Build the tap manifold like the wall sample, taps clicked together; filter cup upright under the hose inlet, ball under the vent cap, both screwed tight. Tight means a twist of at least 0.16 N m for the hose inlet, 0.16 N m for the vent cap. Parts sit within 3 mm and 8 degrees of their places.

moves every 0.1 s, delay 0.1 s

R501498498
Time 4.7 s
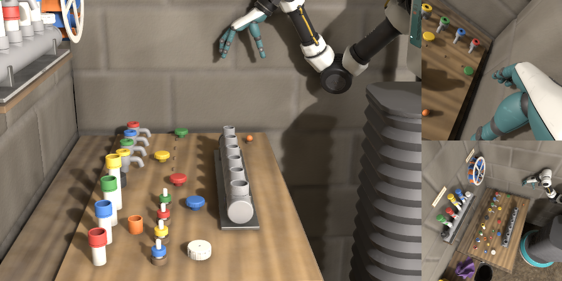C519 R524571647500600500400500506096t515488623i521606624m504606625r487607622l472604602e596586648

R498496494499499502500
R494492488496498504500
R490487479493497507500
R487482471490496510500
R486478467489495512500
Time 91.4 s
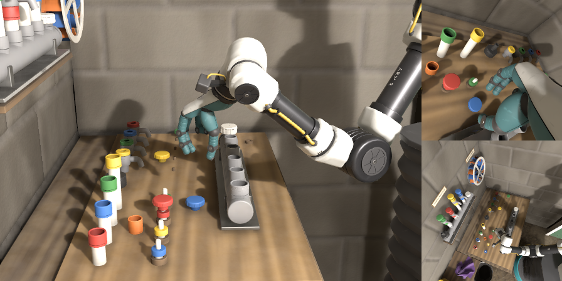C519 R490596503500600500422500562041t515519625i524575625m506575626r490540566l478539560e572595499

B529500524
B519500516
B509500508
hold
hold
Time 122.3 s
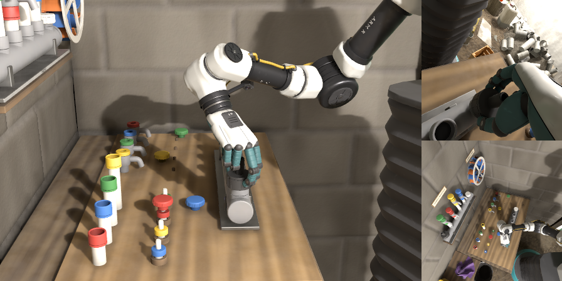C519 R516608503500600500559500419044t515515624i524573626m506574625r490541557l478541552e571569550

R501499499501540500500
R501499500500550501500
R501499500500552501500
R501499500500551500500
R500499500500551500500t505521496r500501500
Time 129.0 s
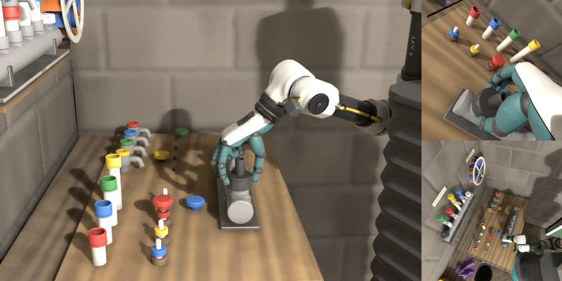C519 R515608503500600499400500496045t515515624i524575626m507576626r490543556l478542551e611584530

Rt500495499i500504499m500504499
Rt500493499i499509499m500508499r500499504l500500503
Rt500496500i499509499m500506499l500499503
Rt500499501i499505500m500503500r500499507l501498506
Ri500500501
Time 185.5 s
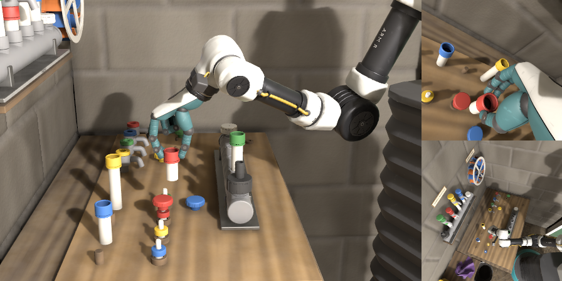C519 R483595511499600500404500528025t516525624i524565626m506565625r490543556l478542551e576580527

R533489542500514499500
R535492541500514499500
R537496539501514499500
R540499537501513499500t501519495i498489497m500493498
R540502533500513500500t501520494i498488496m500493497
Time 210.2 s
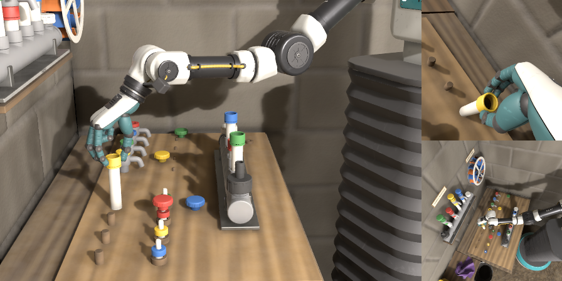C519 R447604520500600500410500455026t515526624i524566625m506567625r490540563l478540557e544553554

R502497500t502521494r500500497l501501498
R502495500m500490496l500500498
R501492499t503521494r500500497l500500498
R501483499l500500498
R503475501500499500500r500501497l500501498
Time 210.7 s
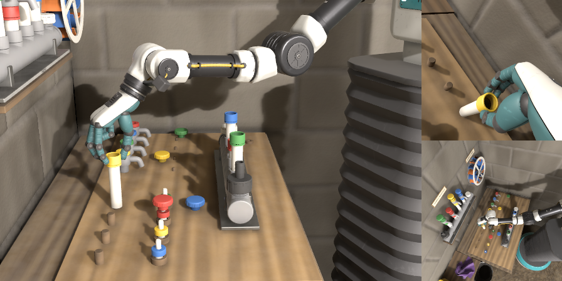C519 R447603520500600500411500455025t515526624i524566626m506566625r490540560l479540554e545553554

R515474508500495500500
R528479516500491500500r500501498l500501498
R538483522500488500500
R542483525500486500500
R544484526500486500500r500502499l500501499
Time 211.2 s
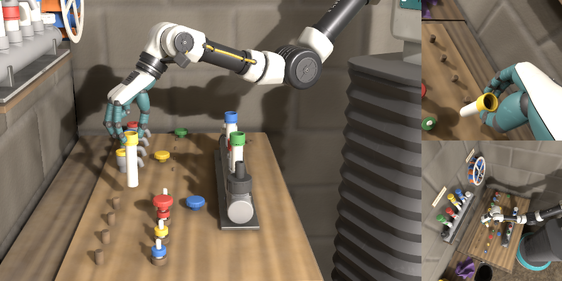C519 R460591528499600500418499442025t515526624i524566626m506566625r490541557l478541551e553565562

R545483526500486499500
R544483525500486499500
R544482526500486499500
R544482526500486499500
R545483525500486499500
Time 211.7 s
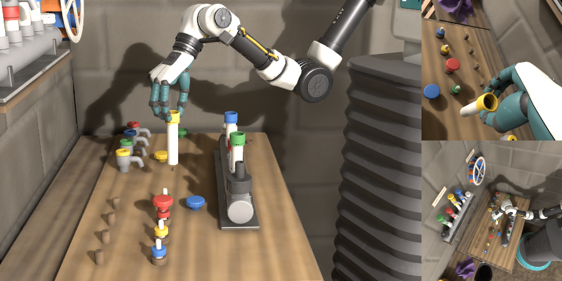C519 R483583542499600500435499424025t515526624i524565626m506566625r490543556l478542551e563575579

R545485526500487499500
R546487526500487499500
R545491526500487499500
R544496525500488499500
R538500521500490499500
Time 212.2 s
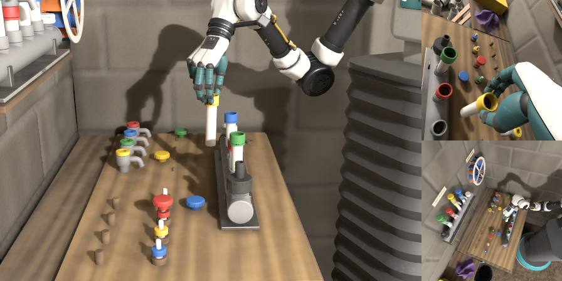C519 R505578555499600500453500411025t515526624i524565626m506566625r490543556l478542551e571574612

R530502515500492499500
R518501507499495499500
R508500501
hold
hold
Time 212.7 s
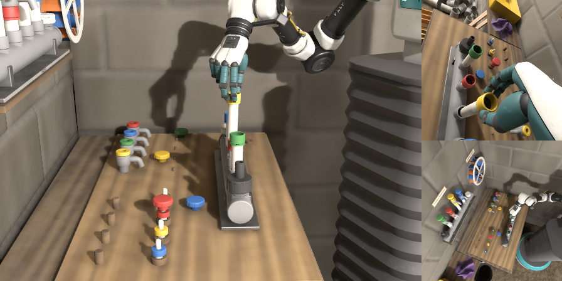C519 R514579560500600499461499408025t515526624i524565626m506566625r490543556l478542551e575566630

hold
hold
hold
R499499498
hold
hold
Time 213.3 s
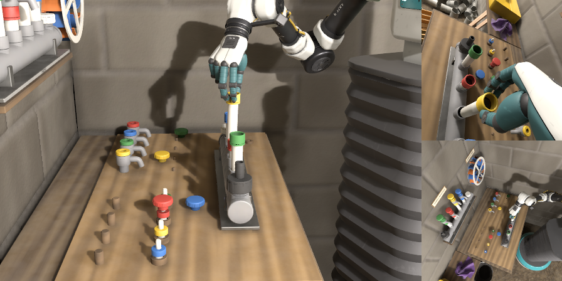C519 R513579560500600499461499408025t515526624i524565626m506566625r490543556l478542551e574566630

hold
hold
R500501499499500499500
R500502499499500498500
R500503499499500498500t502521494i498487496m500492498
R500503499
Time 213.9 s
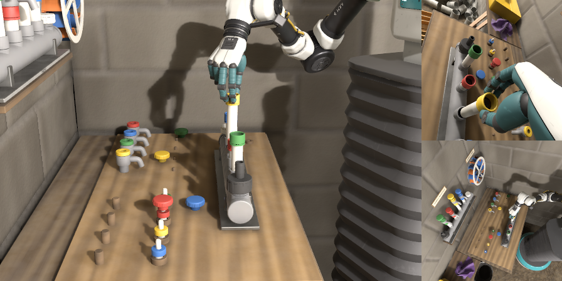C519 R513580560502600498461499408025t515526624i524565626m506566625r490543556l478542551e574566631

R500504499
R500504498
R501504498
R500499499
R500498499
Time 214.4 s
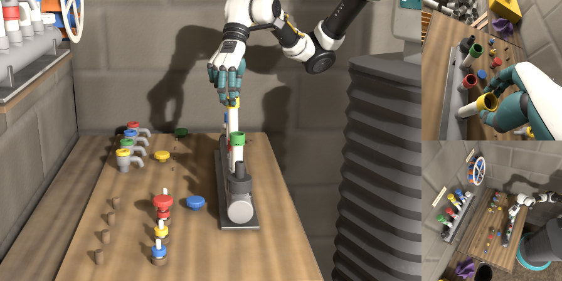C519 R513582560502600498461499408025t515526624i525565626m506566625r490543556l478542551e575566630

hold
Rm501491496
R501499498
hold
hold
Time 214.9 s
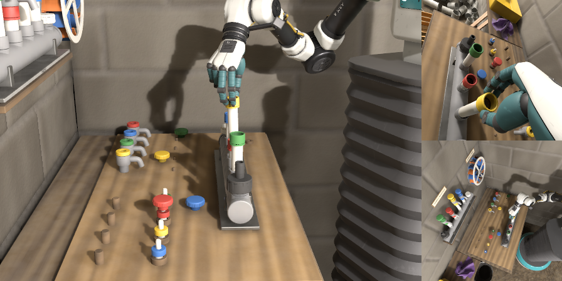C519 R513582560502600498461499408025t515526624i525565626m507566625r490543556l478542551e575566630

R501497499
R501495499
R501494499
R500493498
hold
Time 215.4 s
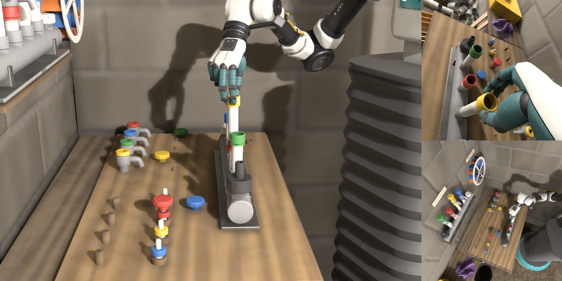C519 R513580560502600498461499408025t515526624i525565626m507566625r490543556l478542551e574565632

hold
hold
hold
Rt504521494i497487496m499491497
R501500499500500501500
R501502499500500502500
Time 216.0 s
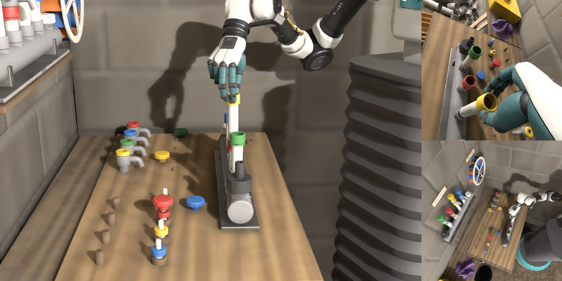C519 R513580560502600498461499408025t515526624i525565626m506566625r490543556l478542551e574565632

R501503499500500502500
R501504498
R500505498
R500505498
R500505499
